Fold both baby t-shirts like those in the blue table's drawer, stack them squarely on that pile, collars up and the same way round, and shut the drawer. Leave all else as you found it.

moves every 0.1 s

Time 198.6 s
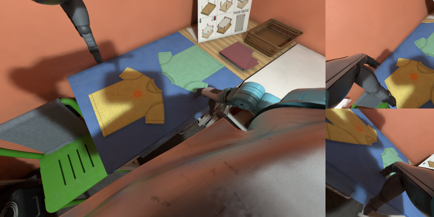C561 R550623323500600500451500587096t515488623i521606624m504606625e617573254 L457542319500600500549500413096t515512623i521394624m504394625e407500259 E470562

hold
E491498
E467492
E434484
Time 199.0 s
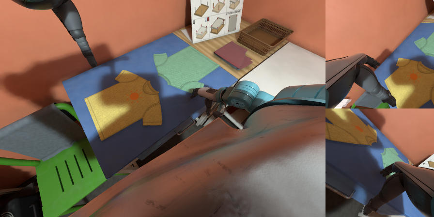C560 R543624327500600500445500583096t515488623i521606624m504606625e615573262 L451542316500600500555500417096t515512623i521394624m504394625e405500252 E466561

E401477
E378472
E370470
E377471
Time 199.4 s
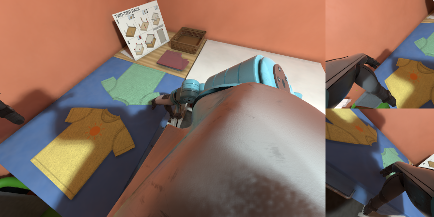C553 R493626334500600500411500546096t515488623i521606624m504606625e587575313 L418544280500600500589500454096t515512623i521394624m504394625e409502202 E437554

E399476
E433484
hold
hold
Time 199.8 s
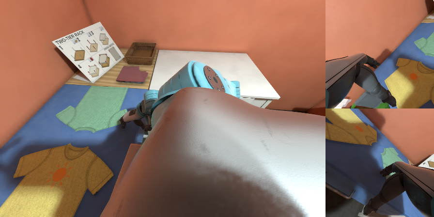C549 R464627327500600500402500519096t515488623i521606624m504606625e560576334 L408545253500600500598500481096t515512623i521394624m504394625e422503176 E420550

hold
hold
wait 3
B497500501
B488500502
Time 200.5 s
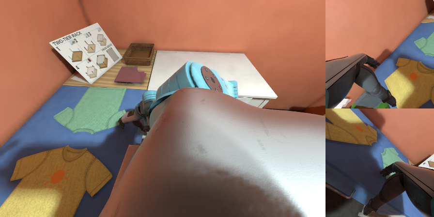C549 R464627327500600500402500518096t515488623i521606624m504606625e559576334 L408546253500600500598500482096t515512623i521394624m504394625e422503175 E420550

B477500503
B467500505
B458500507
B450500508
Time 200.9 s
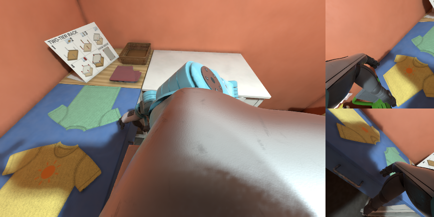C549 R464627327500600500402500518096t515488623i521606624m504606625e557576335 L408545253500600500598500482096t515512623i521394624m504394625e420503176 E420550

B443499509
B438499509
B435499510
B433500511
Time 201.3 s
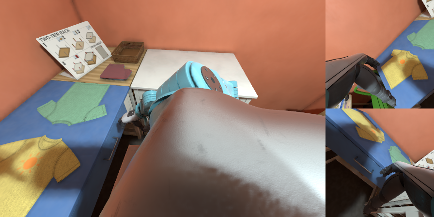C549 R463627327500600500402500518096t515488623i521606624m504606625e556576335 L408545253500600500598500482096t515512623i521394624m504394625e418503176 E420550

B433500511
B435499510
B439499509
B445499509
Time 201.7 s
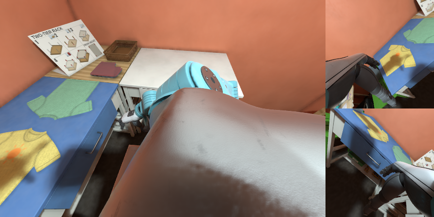C549 R463627327500600500402500518096t515488623i521606624m504606625e559576334 L408545253500600500598500482096t515512623i521394624m504394625e422503175 E420550

B452500508
B460500506
B468500505
B478500504
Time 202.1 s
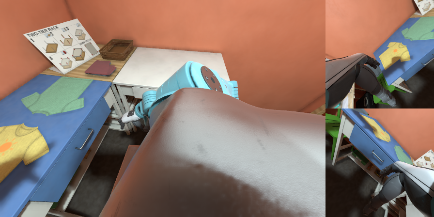C549 R463627327500600500402500518096t515488623i521606624m504606625e558576334 L408545253500600500598500482096t515512623i521394624m504394625e420503176 E420550

B489500502
hold
hold
hold
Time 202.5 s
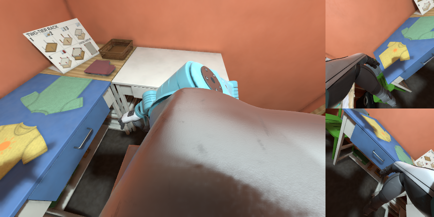C549 R464627327500600500402500518096t515488623i521606624m504606625e560576334 L408545253500600500598500482096t515512623i521394624m504394625e422503175 E420550

hold
hold
hold
hold
E510501
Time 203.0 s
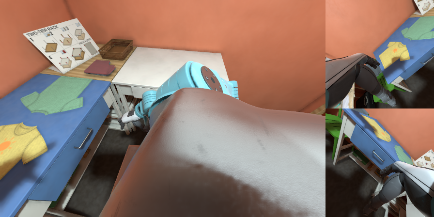C549 R464627327500600500402500518096t515488623i521606624m504606625e559576334 L408545253500600500598500482096t515512623i521394624m504394625e422503175 E420550

E533501
E565502
E598503
E624505
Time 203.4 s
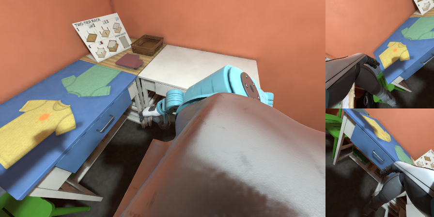C550 R492627333500600500411500545096t515488623i521606624m504606625e586576313 L418545278500600500589500454096t515512623i521394624m504394625e409503200 E437551

E638505
E637505
E622504
E595503
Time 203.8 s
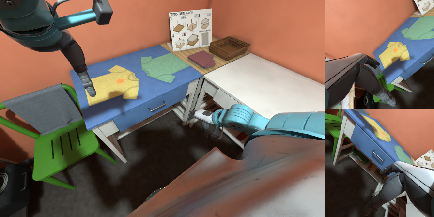C551 R543626324500600500445500583096t515488623i521606624m504606625e615575260 L451545313500600500555500417096t515512623i521394624m504394625e405503249 E466552

E559502
hold
hold
hold
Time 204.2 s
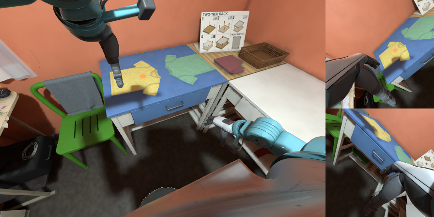C551 R561626313500600500463500593096t515488623i521606624m504606625e618575236 L468545321500600500537500407096t515512623i521394624m504394625e411503268 E478552

hold
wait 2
R493505509507500503500t500502501i500498501m500498500
R486510519514500506500t500504501i500497501
R483513524517500507500t500515504i500491503m500495501
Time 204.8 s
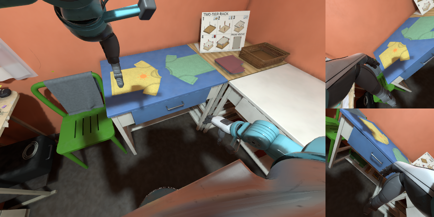C551 R558628317496600509463490593096t515490624i521604625m504605625e615579234 L469545321500600500537500407096t515512623i521394624m504394625e411503268 E478552

R483513524518500507500t500502501i500495501m500496500
R483514524518500507500t500503500i500496500m500496500
R483514524518500507500i500499499m500494500
R483514524518500507500i500498499
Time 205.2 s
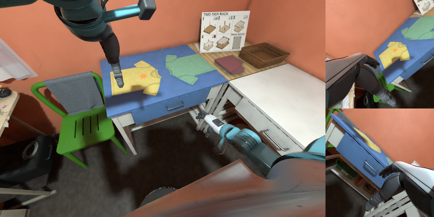C551 R551634328487593533466464587087t515496625i521597626m504599626e604590230 L469545321500600500537500407096t515512623i521394624m504394625e411503268 E478552

R483514524518500507500t500503499i500497500m500494500
R483514524518500508500t500507499i500496500
R483514524518500508500t500509500i500495500m500494500
R482514524518500507500t500504500
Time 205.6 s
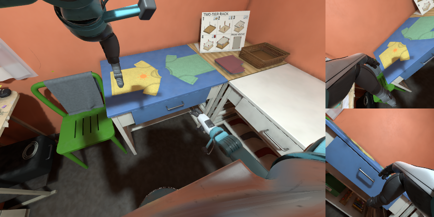C551 R544639339478580556471440574074t515503625i521592626m504593626e591599231 L469545321500600500537500407096t515512623i521394624m504394625e411503268 E478552

R482514524518500507500t500503500i500494500m500493500
R483515524517500507500t500503500
R483515524517500507500t500505500i500494500m500495500
R483515525518500507500t500508500i500496500m500495500
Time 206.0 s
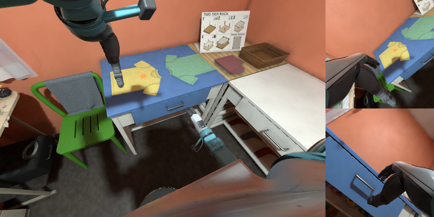C551 R536644350471561574478421556063t515507625i521586626m504586626e578607239 L469545321500600500537500407096t515512623i521394624m504394625e411503268 E478552

R483515525518500507500t500505500i500494500m500495500
R483515524516500507500t500508500m500495500
R484514523515500506500t500503500i500495500m500494500
R489510515510500504500t500503500i500495500m500495500
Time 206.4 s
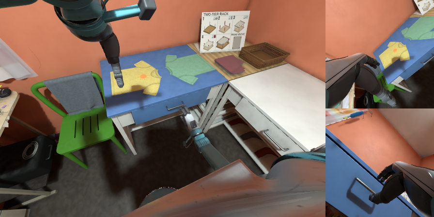C551 R529649361466538586486407535049t515515625i521580626m504579626e565611258 L469545321500600500537500407096t515512623i521394624m504394625e411503268 E478552

R495504506504500502500t500502499i500497499m500498499
Rt501512498i500492499m500496499
Rt500502500i500499500m500499500
hold
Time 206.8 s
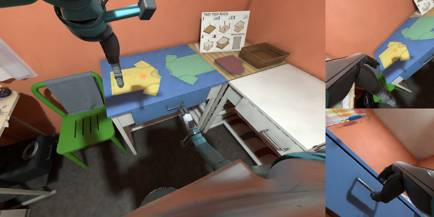C551 R528650362465534587488406531037t516522624i521573625m504575625e562610263 L469545321500600500537500407096t515512623i521394624m504394625e411503268 E478552

hold
hold
Rt500499500e504499502
Re509498504
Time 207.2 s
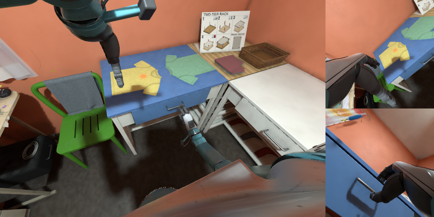C551 R528650362465534587488406532042t515519625i521576625m504575625e563610263 L469545321500600500537500407096t515512623i521394624m504394625e411503268 E478552

Re513498506
Re514498507
Re513497508
R498502505
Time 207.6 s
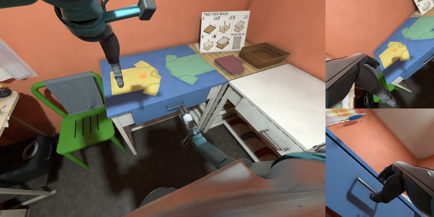C551 R528650362465534587488406532042t515518624i521576625m504575625e568609266 L469545321500600500537500407096t515512623i521394624m504394625e411503268 E478552

R495504514
R492505520
R491506522
R491506520
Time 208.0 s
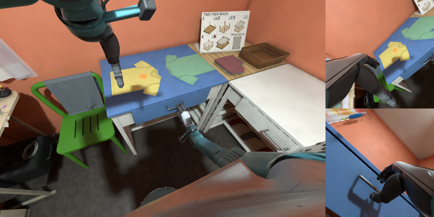C551 R525652369465534587488406531042t515518624i521576625m504575625e562607276 L469545321500600500537500407096t515512623i521394624m504394625e411503268 E478552

R492505518
R494503515
R495501509e476484530
Re488491515
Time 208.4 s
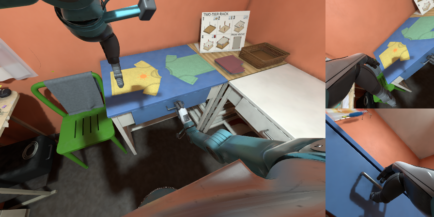C551 R523653375465534587488406531042t515518624i521576625m504575625e551601290 L469545321500600500537500407096t515512623i521394624m504394625e411503268 E478552

hold
Rt500502500i500499500m500498500
Rt500505500i500495500m500495500
Rm500495500
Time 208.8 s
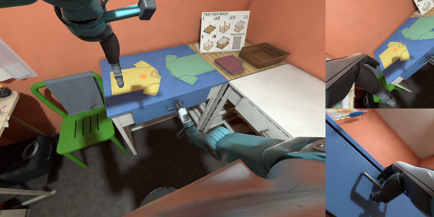C551 R522653375465534587488406532041t515519625i521575625m504574625e550601291 L469545321500600500537500407096t515512623i521394624m504394625e411503268 E478552

Rt500505500i500495500m500495500
Rt500505500i500495500m500495500
Ri500495500m500495500
Rt500505500i500495500m500495500
